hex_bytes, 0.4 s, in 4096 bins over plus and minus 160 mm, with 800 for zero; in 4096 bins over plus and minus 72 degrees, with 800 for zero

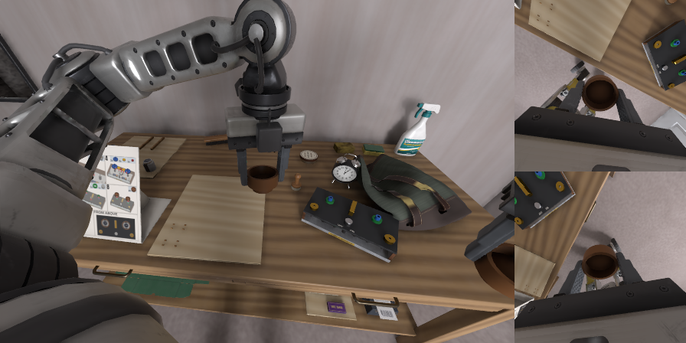R 295 216 93, 0 100 0, 64 0 -77, 57. L 9 212 259, 0 100 0, 99 0 17, 56. Base. Head 30 38. Camera 1316, 0 62 79, 100 0 0

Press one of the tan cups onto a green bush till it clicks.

80080080080080080093080080080080080080093BA5C7ED7A7800800
